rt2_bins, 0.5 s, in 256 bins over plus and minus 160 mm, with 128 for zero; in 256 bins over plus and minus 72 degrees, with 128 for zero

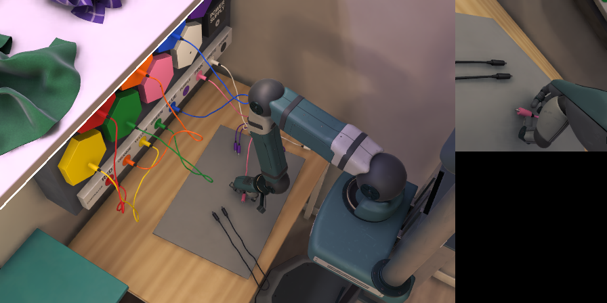R 433 -45 15, 0 -9 -100, 100 -3 0, 12, tips 17 28 106, 18 66 107, 7 44 74. Base. Camera 95 681 1493, 27 -48 -83, -86 -51 1

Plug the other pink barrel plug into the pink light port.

0 128 129 121 128 128 128 224 128 128 128 128 128 128 128 128 128 128 128 128
